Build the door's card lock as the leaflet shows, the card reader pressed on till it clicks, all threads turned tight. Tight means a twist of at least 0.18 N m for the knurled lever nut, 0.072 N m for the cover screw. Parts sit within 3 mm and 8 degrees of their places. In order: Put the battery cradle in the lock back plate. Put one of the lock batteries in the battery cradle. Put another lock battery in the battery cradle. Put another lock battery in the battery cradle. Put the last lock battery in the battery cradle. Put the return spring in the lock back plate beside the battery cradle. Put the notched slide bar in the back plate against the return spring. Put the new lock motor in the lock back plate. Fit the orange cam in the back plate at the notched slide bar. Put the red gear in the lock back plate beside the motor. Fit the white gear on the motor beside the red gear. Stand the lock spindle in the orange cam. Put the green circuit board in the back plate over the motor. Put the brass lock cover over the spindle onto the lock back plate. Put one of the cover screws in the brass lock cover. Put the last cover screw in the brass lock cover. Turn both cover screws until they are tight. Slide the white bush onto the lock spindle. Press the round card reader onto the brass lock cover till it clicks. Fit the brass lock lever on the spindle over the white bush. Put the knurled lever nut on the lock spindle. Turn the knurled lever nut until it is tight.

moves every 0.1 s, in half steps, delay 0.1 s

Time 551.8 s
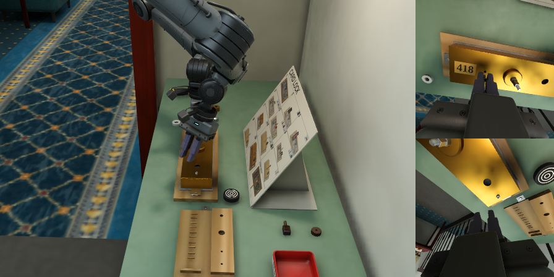C533 R485679507469593482586519453016e507572461 L493687556499600500497500400008e451600621

R511512496508430493500
R511512496510430494500
R510510498512428495500
R509510500511428496500e502498496
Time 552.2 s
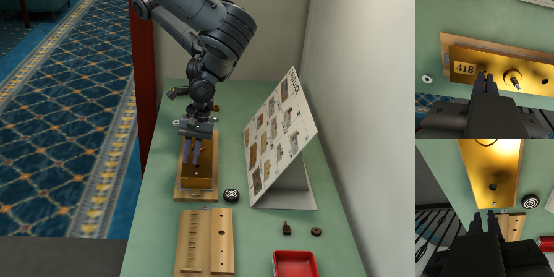C533 R488682506487596476599515505016e508570466 L493687556499600500497500400008e451600621

R511510501512430499500e497506483
R509512500512430499500e495506470
R510512498512430499500e495504466
R506510501512428504500e492506458
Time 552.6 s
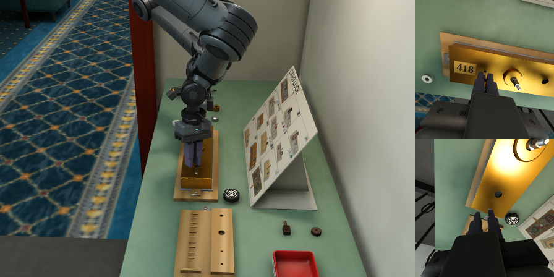C533 R490684506501598481581510557016e508570464 L493687556499600500497500400008e450600621

R506510501511428505500e494504459
R506510501511428505500e494502459
R504510500510428507500e496498464
R504510500509428509500e494498468
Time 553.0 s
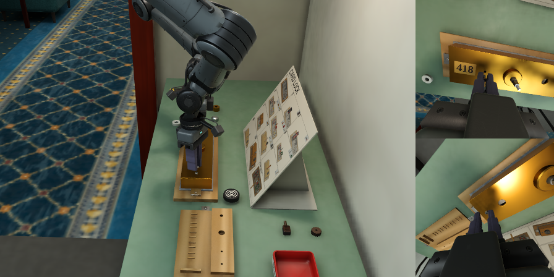C533 R492686506505599491539506592016e507571455 L493687556499600500497500400008e450600621

R504510502509432509500e491502469
R502508501507446508500e497500483
R501506498504460506500
R502502501501478503500
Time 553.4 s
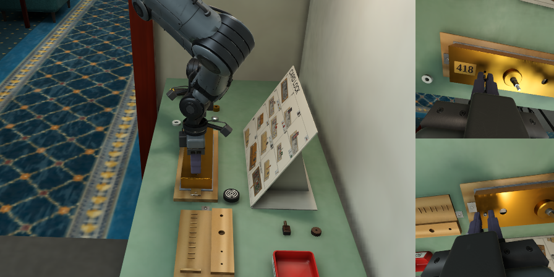C533 R492688506501600499492501600016e505571450 L493687556499600500497500400008e450600621

hold
hold
hold
hold
L500506500501500498500
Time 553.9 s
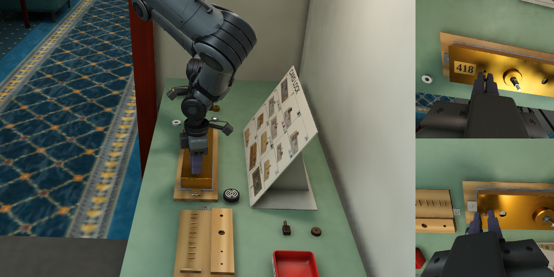C533 R492689506500600500482500598016e506570451 L493687556499600500497500400008e450600621

L500510500
L500510500
L502510501
L502510501
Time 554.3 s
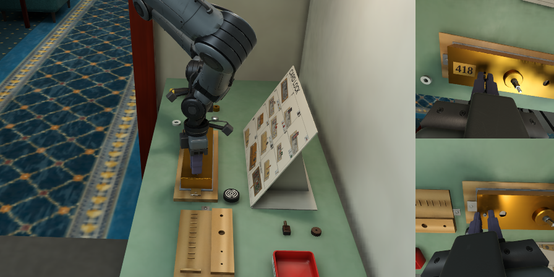C533 R492689506500600500482500598016e506570451 L493688556500600500497500400008e451600622

L500510500
L500510500
L500500500
hold
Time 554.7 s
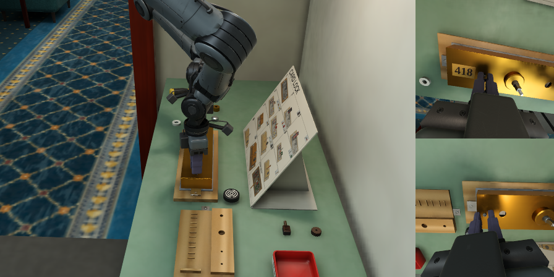C533 R492689507500600500482500598016e506570451 L494690556500600500496500400008e452600622

hold
hold
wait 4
L499500502500498500500
L497504501
